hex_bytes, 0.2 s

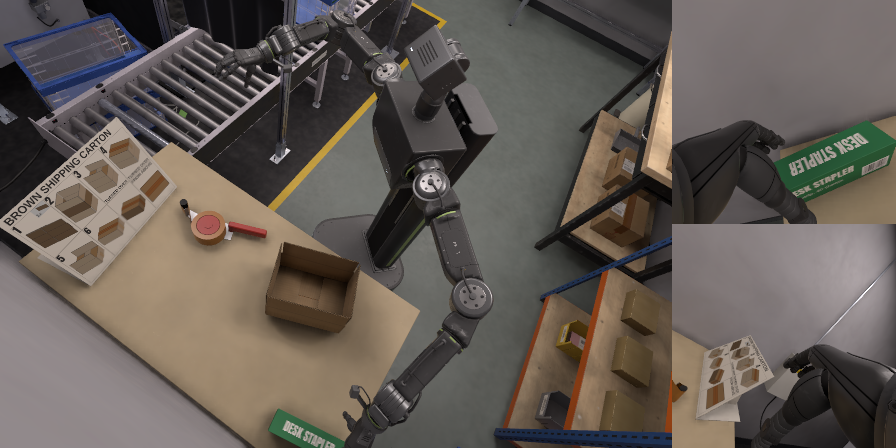R -168 828 917, -49 82 -30, -70 -57 -43, 81, tips 13 -11 103, 18 87 105, 4 90 105, -11 90 102, -23 86 86. L 199 1050 -30, -30 95 9, 30 0 95, 81, tips 12 11 103, 18 -86 105, 3 -90 105, -11 -90 102, -24 -88 86. Base. Camera 1972, 16 87 47, 98 -18 0

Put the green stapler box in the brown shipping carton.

8008008008008008000198008008008008008008008008008008008008008008008058037FF8008008000008008008008008008008008008008008008008008008007CA89F730
